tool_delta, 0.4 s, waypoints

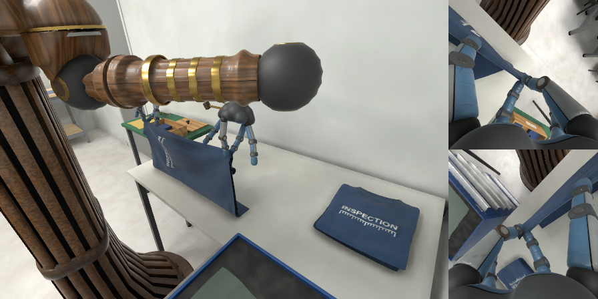R -15 380 707, -28 91 -29, 65 41 65, 0, tips 0 -9 180, 128 0 171, 1 10 180, -116 0 177. L -458 381 1147, -29 91 -29, -64 -41 -65, 0, tips 0 7 180, 115 0 177, 1 -11 179, -116 0 177. Base. Camera 694, -4 47 88, 100 8 0

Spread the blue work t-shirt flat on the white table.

R500488519500500500501t500527482i501500499m500463473r500500500 L500512519500500500500t500474483m499535474r500500500
